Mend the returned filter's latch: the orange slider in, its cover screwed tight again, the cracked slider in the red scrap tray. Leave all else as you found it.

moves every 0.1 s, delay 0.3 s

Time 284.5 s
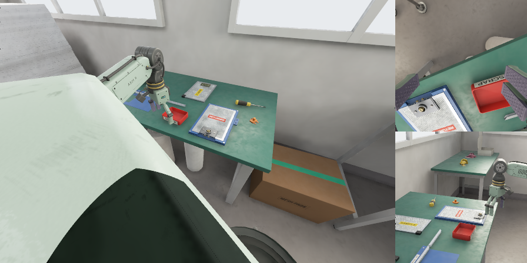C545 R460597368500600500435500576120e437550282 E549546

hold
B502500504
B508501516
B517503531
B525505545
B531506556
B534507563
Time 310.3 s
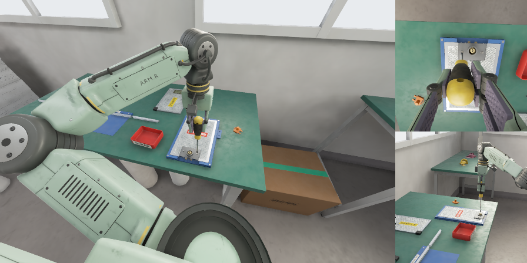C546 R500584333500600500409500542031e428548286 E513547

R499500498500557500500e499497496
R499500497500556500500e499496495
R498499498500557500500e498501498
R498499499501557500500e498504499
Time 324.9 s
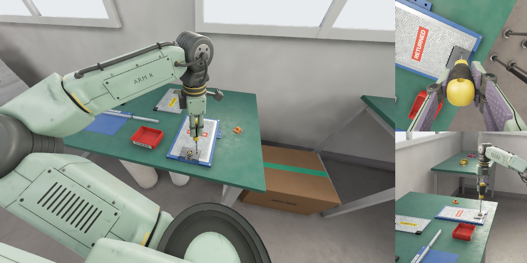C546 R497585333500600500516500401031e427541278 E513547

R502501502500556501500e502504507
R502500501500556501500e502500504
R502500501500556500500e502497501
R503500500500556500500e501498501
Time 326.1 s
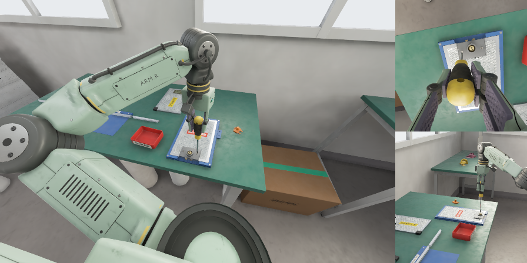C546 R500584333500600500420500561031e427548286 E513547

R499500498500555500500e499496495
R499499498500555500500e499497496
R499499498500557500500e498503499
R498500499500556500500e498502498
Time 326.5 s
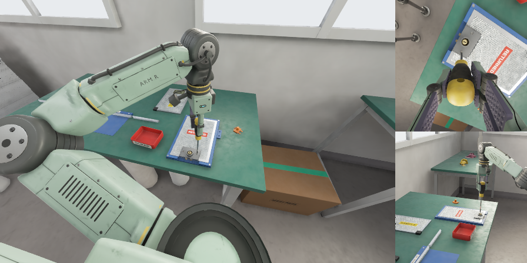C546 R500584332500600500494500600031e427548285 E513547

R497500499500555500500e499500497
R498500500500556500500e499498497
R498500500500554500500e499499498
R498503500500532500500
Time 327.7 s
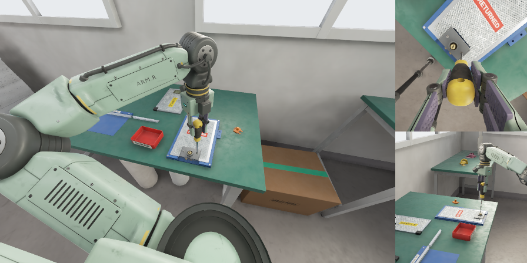C546 R499585332500600500568500574031e428541280 E513547

R502502502500442500500e500503504
R501502503500442500500e499502502
R500502503500443499500e501498499
R500502503500442500500e500499500
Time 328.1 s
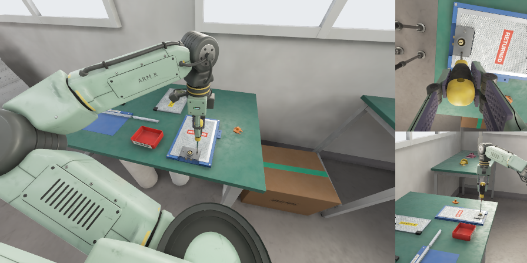C546 R500585332499600500489500599031e428540281 E513547

R499502502501442500500e498506503
R498502502501442500500e498505501
R498502502500442499500e499500498
R498502502500442500500e499501499
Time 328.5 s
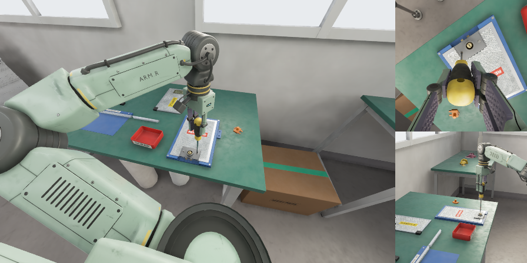C546 R500585333499600500418499557031e429541281 E513547

R498502501500443500500e498503499
R498502500500442500500e498500496
R498502499500443500500e498500496
R498502499500442500500e497503498
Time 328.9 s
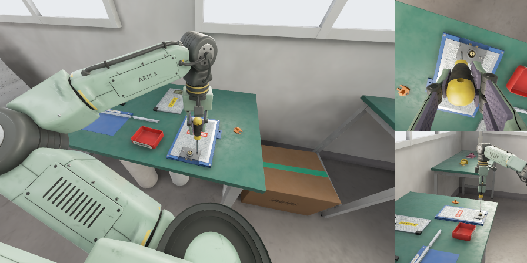C546 R499585334500600500401500486031e428541281 E513547

R498502499500442500500e498501497
R498502498500442500500e499498495
R498502497500445500500e499497494
R499502498500467500500
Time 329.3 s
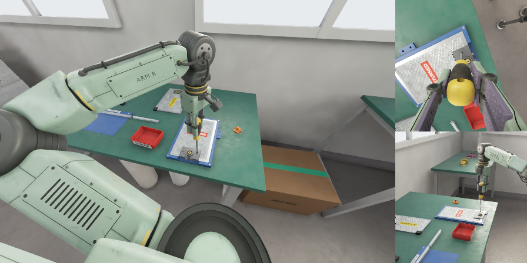C546 R498585334500600500455500411031e428541280 E513547

R500502500500487500500
hold
hold
R498490500500500500500e499506504
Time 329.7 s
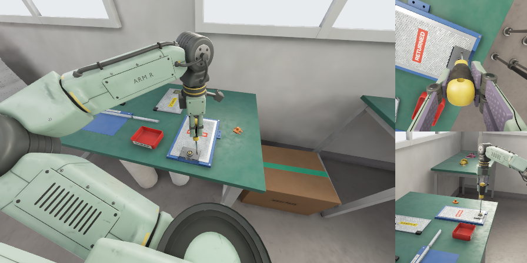C546 R498585333500600500515500401031e428539277 E513547

R496480500500504500500e500506506
R496483501500523500500e499512510
R497493501500543500500e498521516
R497499501500553501500e498513509
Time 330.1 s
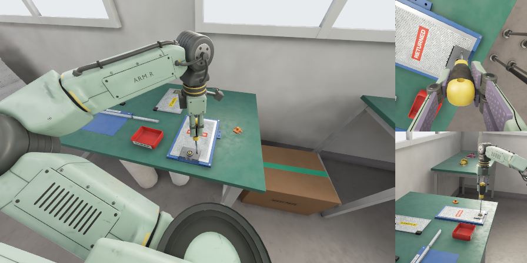C546 R497582333500600500515500401031e427541278 E513547

R496499501500557501500e500500500
R496499500500557500500e499499497
R495499501500557500500e499500497
R494500501500557500500e499497495
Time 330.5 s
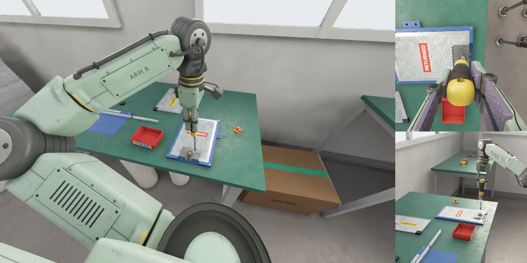C546 R496579333500600500462500407031e427546282 E513547

R495500500500557500500e499500497
R495499501500556500500e499502499
R494500501500555500500e499500497
R494500501500556500500e499498495
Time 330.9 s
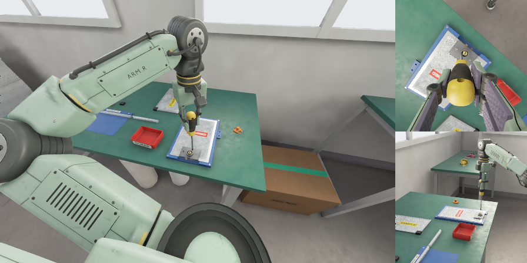C546 R493579334500600500402500479031e426546280 E513547

R495500501500556500500e499497495
R495500501500557501500e498501498
R494499501501557500500e498502497
R494500501500556500500e498499494
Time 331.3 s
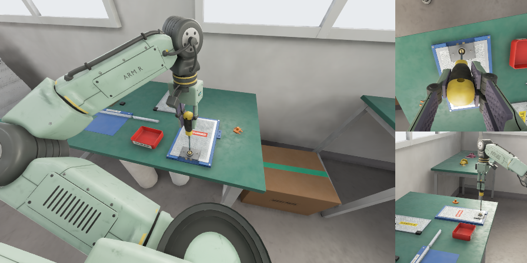C546 R491578334500600500419500559031e425546279 E513547

R494500501500557500500e499498495
R495500501500556500500e499498495
R495499501500556500500e498502497
R495499501500557500500e498501497
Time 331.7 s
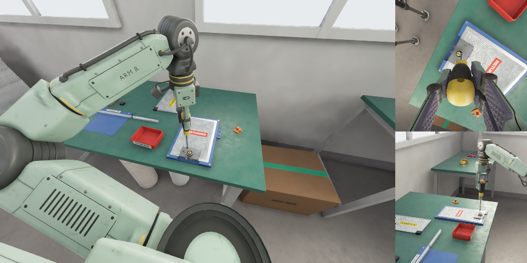C546 R488579334500600500493500600031e424546277 E513547

R495500501500557500500e499497495
R495500501500557500500e499498495
R495500501501556500500e498504498
R495501501501556500500e498503498
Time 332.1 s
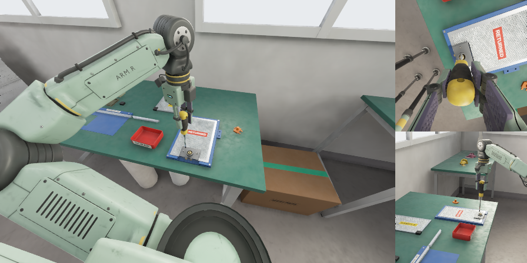C546 R486578335500600500571500571031e424546275 E513547

R496502500500554500500e498506501
R496503500500547500500e498503498
R496505501500536500500e498505499
R497510501500519500500e497508500
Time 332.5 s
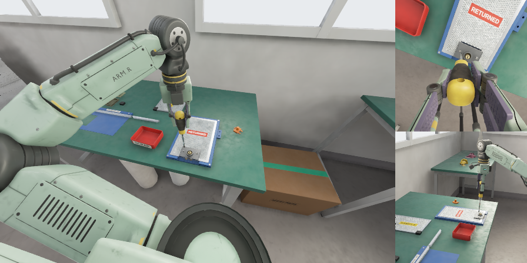C546 R484579335500600501600500505031e423547275 E513547

R499515501
R500510500500501500500
hold
R500500500
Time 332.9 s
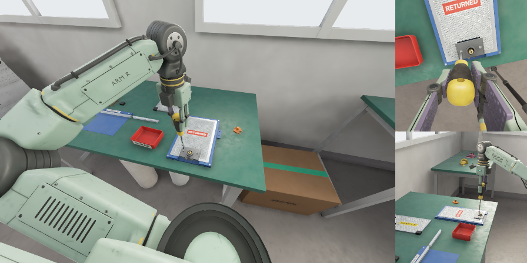C546 R482582336500600500588500452031e422551275 E513547

hold
hold
R499500500
R499502500
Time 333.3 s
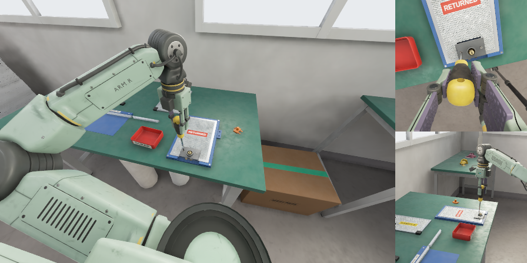C546 R482584336500600500588500452031e422551275 E513547

R499505500
R500506500500496500500
R501504499499476500500e501489493
R501504499499455500500e504477487
R502504499499445500500e506472485
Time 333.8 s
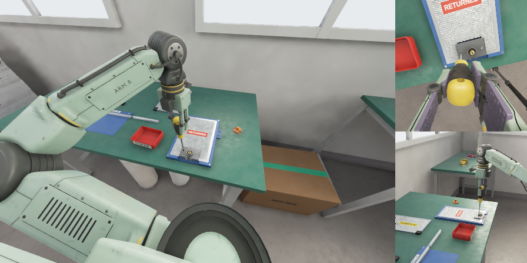C546 R482585336501600500588500453031e421552275 E513547

R502503499500444501500e505482491
R503503499500443501500e503491496
R502503500499442500500e501497500
R502503501499443500500e499502503
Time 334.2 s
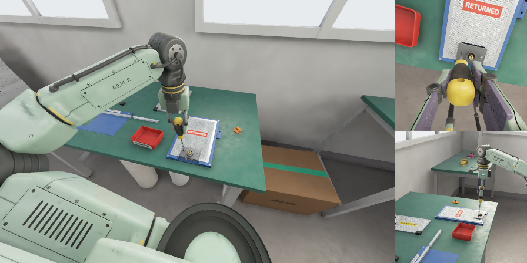C546 R483586336501600500600499506031e423544270 E513547

R502503501499443500500e501500503
R502503501500442500500e501500502
R502503501500443500500e500503503
R501503502499443500500e500502504
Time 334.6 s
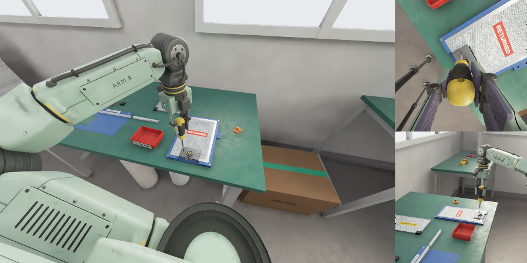C546 R484586336500600500552500585031e424542270 E513547

R501503502499444500500e501499502
R500503502500443500500e500502502
R500503502500442500500e499505504
R499503502500442500500e499502502
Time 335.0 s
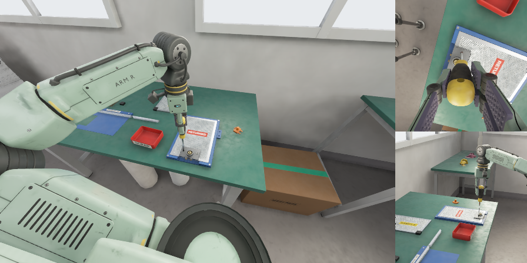C546 R484586336500600500470500595031e424541271 E513547

R499503502500444500500e499501501
R498503502500443500500e500500499
R498503501500443500500e501498498
R498503501500443500500e499502499
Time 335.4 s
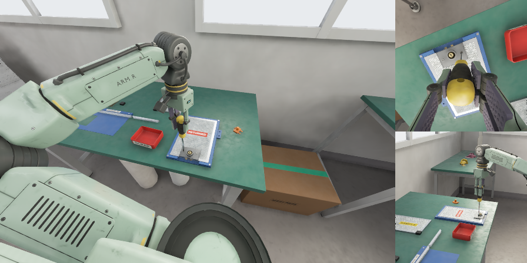C546 R484586337499600500408499540031e424542272 E513547

R498503500500443500500e498505501
R498503500500443500500e499500498
R498503500500444500500e499500498
R498503499500444500500e498502498
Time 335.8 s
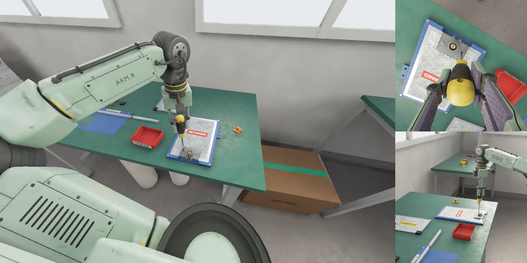C546 R483585338500600500410500456031e424542272 E513547

R498503499500444500500e499500497
R499503498500443500500e498503498
R499503498500446500500
R499503499500467500500
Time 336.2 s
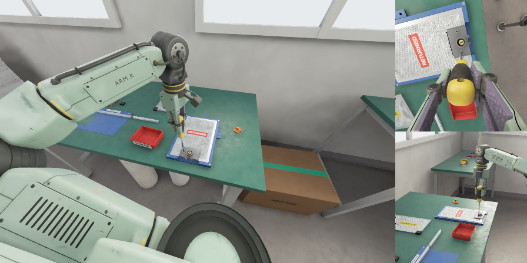C546 R483586337500600500463500407031e424542271 E513547

R500503500500487500500
R500503500
hold
R500502500
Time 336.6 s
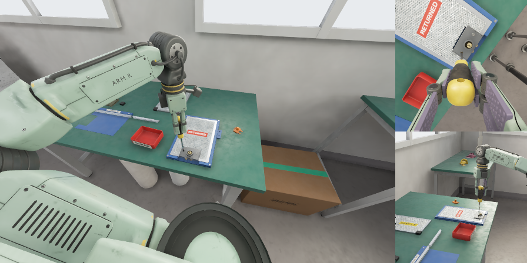C546 R482586337500600500534500406031e424540269 E513547

R500499500e498506503
R500496500500504500500e497510506
R500496501500524500500
R501498502500545500500
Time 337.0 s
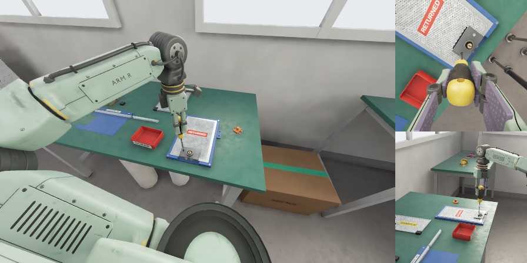C546 R482585336500600500535500406031e424541269 E513547

R501500502499554500500e497517512
R502500502499555500500e501500503
R502499501500557500500e501497501
R502499500501557500500e500501502
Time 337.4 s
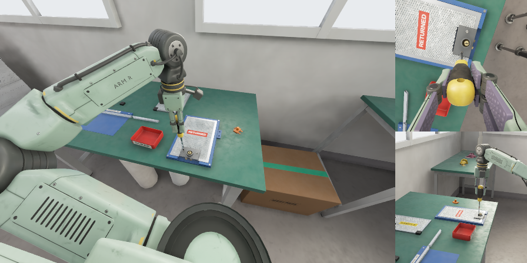C546 R482584337500600500480500402031e422549274 E513547

R502500500500557500500e501497500
R502500500500557500500e501500502
R502500499500557500500e500502502
R502500499500556500500e501497499
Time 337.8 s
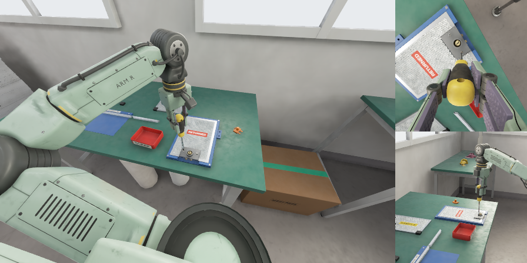C546 R483584337500600500413500451031e423548275 E513547

R502500498500557500500e500501501
R502500498500557500500e499502500
R501500498500556500500e500497497
R500500498500555500500e500498497
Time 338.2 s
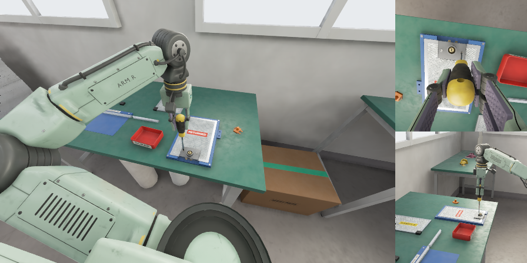C546 R484584337500600500406500535031e423548275 E513547

R500499498500557500500e499500498
R499500498500556500500e499501498
R499500498500556500500e498503499
R499500498500556500500e498502498
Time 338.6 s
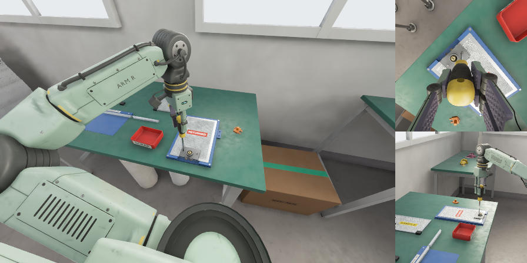C546 R484584336500600500465500594031e423548275 E513547

R498500499500556500500e500497496
R498500499500556500500e499500497
R498499499500557500500e499501499
R498500500500552500500e500496496
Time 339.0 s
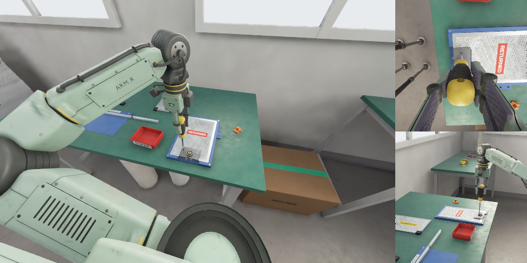C546 R484584335500600500547500588031e422548274 E513547

R498500500500533500500e501493495
hold
hold
R501500500500500500500
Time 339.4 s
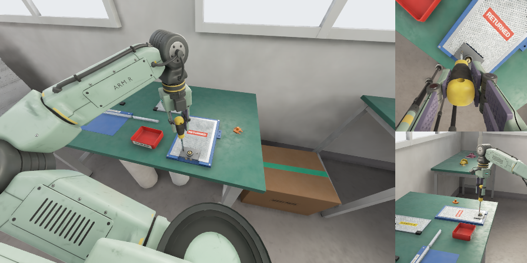C546 R483584335500600500593500536031e422547272 E513547

hold
hold
R500501501
R500504501
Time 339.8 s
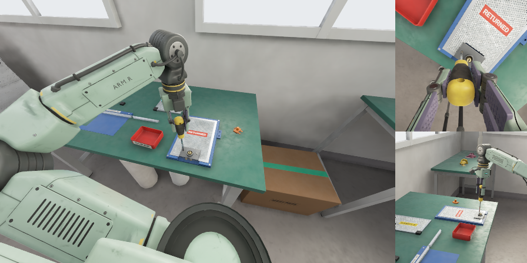C546 R483584335500600500594500535031e422547272 E513547

R501506500500497500500
R501504500500477500500e503489494
R502502500500455500500e505481490
R502502501500444500500e503488494
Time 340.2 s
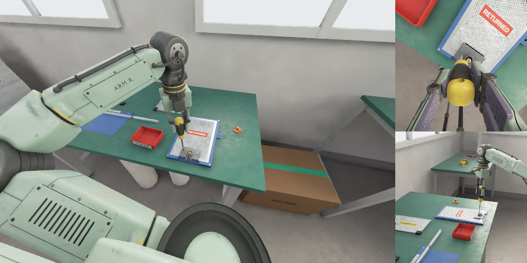C546 R483586335500600500593500536031e422547273 E513547

R502502501500444500500e501499501
R502502502500443500500e500502503
R501502502500443500500e500500501
R501502502500443499500e500502502
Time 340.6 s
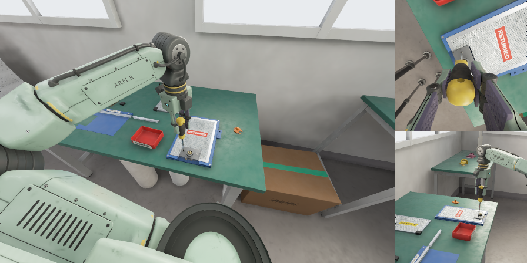C546 R484585336500600500543500590031e424542271 E513547

R500502502500443500500e499504503
R500502502500444500500e501498500
R500502502500442500500e500499500
R499502502500442500500e500501501
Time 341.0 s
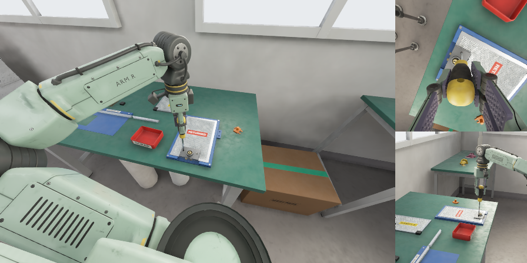C546 R484585336500600500471500596031e424542271 E513547

R499502502500442499500e500500500
R498502501500442500500e499503501
R498502501500443500500e498505501
R498502501500443499500e499500497
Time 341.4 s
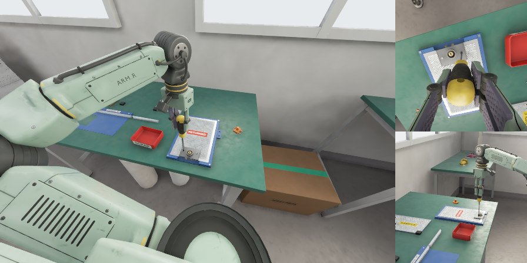C546 R484585337500600500404500530031e424541272 E513547

R498502500500443500500e499500498
R498502500500444500500e498502498
R498502499500442500500e499501498
R498502499500442500500e498503498
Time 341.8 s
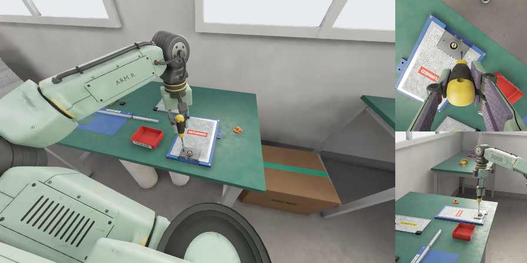C546 R483585338500600500415500448031e424542272 E513547

R498502498500443500500e499500496
R499502498500444499500e499499495
R499502498500447500500e499499496
R500502499500466500500
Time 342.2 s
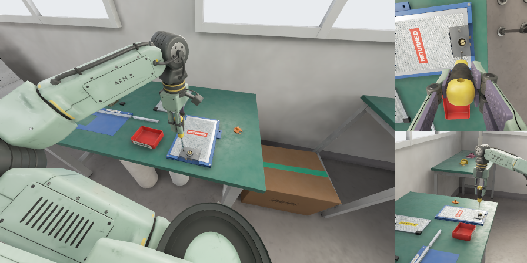C546 R482585337500600500484500401031e424542271 E513547

R500502500500488500500
hold
hold
R499499500
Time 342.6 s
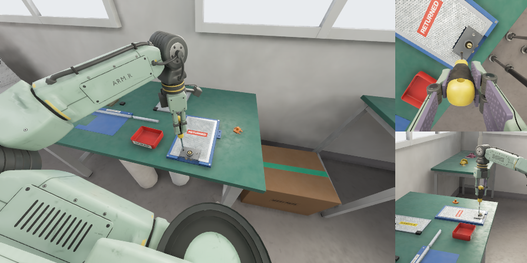C546 R482585337500600500534500406031e424541270 E513547

R499496500500504500500
R500496501500523500500
R501498501500544500500
R501500502500555500500e496519513
R501500502500557500500e499509508
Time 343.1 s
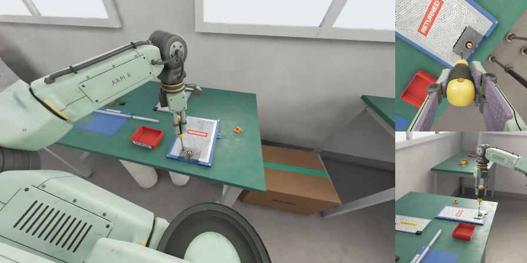C546 R482584337500600500528500404031e424543271 E513547

R502499501500556500500e502500504
R503500501500555500500e502499503
R503500500500557500500e501499502
R502500500500558500500e501499501
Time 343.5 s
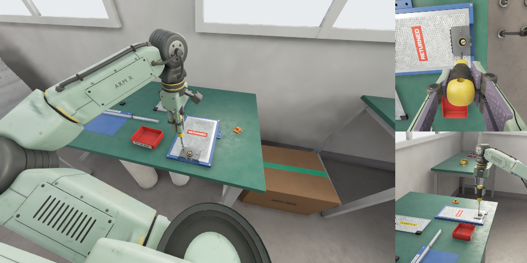C546 R483584337500600500449500414031e423548275 E513547

R502500499500555500500e500502502
R502500499500556500500e501499501
R502500499500557500500e500499500
R501500498500557500500e500501501
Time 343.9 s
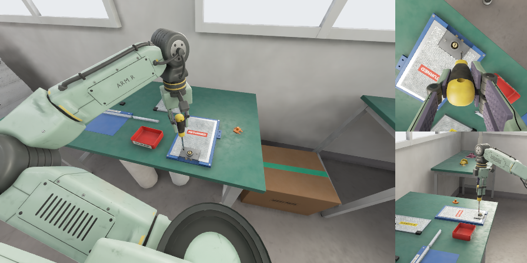C546 R483584337500600500404500472031e423548275 E513547

R501499498500556500500e500499499
R500499498500556500500e500496496
R500500498500556500500e499502499
R500500498500557500500e499502499
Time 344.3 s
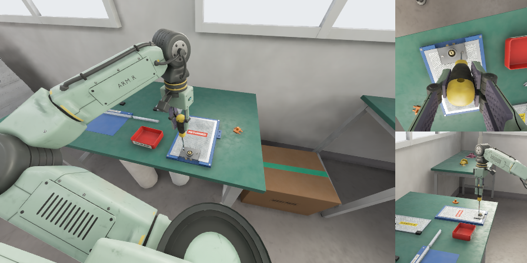C546 R484584337500600500422500562031e423548275 E513547

R499500498500557500500e499500498
R499499498500557500500e499501499
R498500499500557500500e499499497
R498500499500556500500e499497495
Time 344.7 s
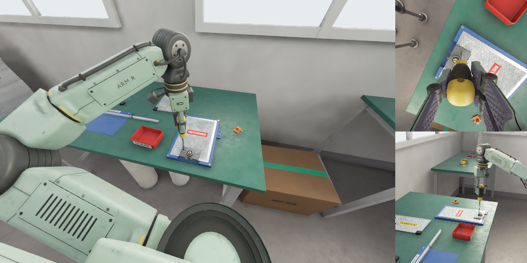C546 R484584336500600500495500600031e423548275 E513547

R498500499500556500500e499500497
R498500500500552500500e499499497
R499503500500532500500e499499497
R500506500500508500500
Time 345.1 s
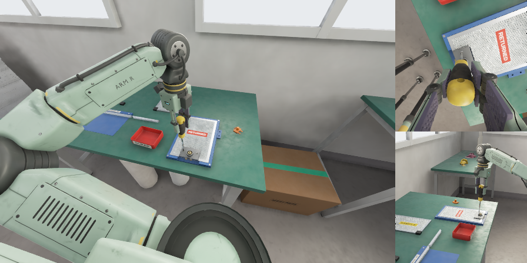C546 R484584335500600500573500568031e422548274 E513547

R501505500500479500500e502490493
R502503500500456500500e504485493
R502503500500445500500
R502503501500442500500e503491497
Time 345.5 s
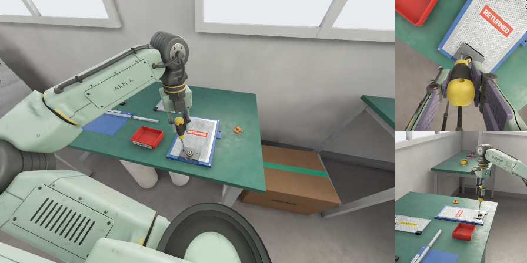C546 R483585335500600500591500542031e423546272 E513547

R502503501500444500500e501500502
R502503502499442500500e500501503
R501503502499441500500e500500502
R501503502500442500500e500503504
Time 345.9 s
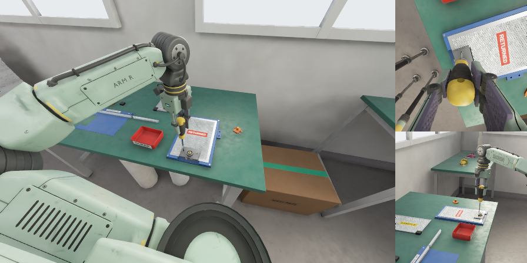C546 R484585336500600501534499594031e424542271 E513547

R500503502500443500500e499504503
R499503502500442499500e501500501
R499503502500442499500e499502500
R499503502500442500500e500500501
